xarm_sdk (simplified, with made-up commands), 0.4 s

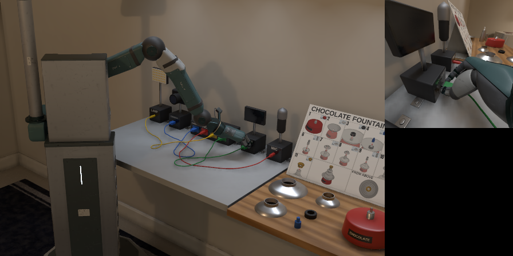R 4 -693 41, 40 -51 -76, -71 -70 10, 6, tips 15 33 124, 15 63 125, 7 44 63. Base. Camera -2054 -278 946, 93 -8 -37, -8 -100 1
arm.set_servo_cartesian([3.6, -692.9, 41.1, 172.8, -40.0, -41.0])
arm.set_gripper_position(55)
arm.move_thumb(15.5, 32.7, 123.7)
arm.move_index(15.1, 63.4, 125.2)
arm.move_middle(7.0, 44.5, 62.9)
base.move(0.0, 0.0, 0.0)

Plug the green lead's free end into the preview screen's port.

arm.set_servo_cartesian([5.7, -693.7, 42.0, 174.4, -40.7, -42.8])
arm.set_gripper_position(0)
arm.move_thumb(16.5, 40.7, 121.7)
arm.move_index(15.9, 56.9, 123.4)
arm.move_middle(6.9, 44.6, 62.9)
